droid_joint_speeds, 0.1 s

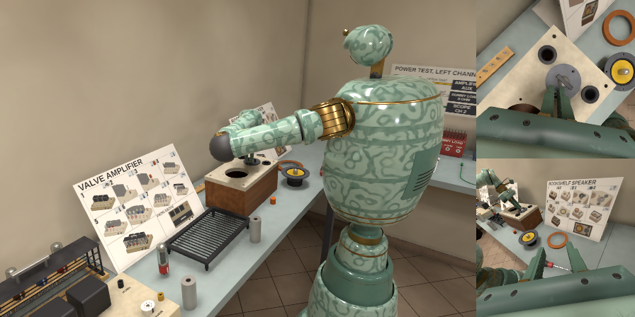R joints -4 50 32 107 -99 97 -87, 409 -382 266, 46 77 -43, 86 -51 2, 40. L joints 70 55 -74 119 92 -87 -132, 460 191 164, 27 -23 -94, -65 -76 0, 8. Torso joints 358. Base. Camera -531 1053 735, 71 -58 -40, -63 -78 0

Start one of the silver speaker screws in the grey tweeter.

[0.00, 0.00, 0.00, 0.00, 0.00, 0.00, 0.00, 0.63, -0.02, 0.00, 0.00, -0.01, -0.02, 0.02, -0.01, 0.95, 0.000, 0.000, 0.000, 0.00]
